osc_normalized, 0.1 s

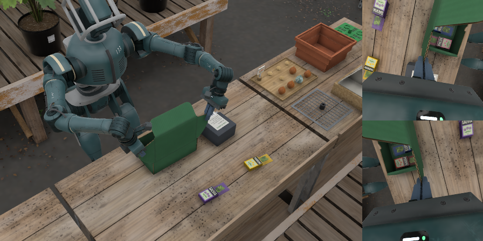R 598 -168 184, 3 38 -92, 100 -8 0, 2. L 615 166 184, 1 -38 -93, -100 -1 0, 2. Base. Camera 1431 -716 1382, -52 47 -72, 65 76 2

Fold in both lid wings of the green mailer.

[-0.011, 0.004, 0.000, 0.000, 0.001, -0.040, 1.00, -0.007, 0.000, 0.000, 0.000, 0.001, 0.034, 1.00, 0.000, 0.000, 0.000]
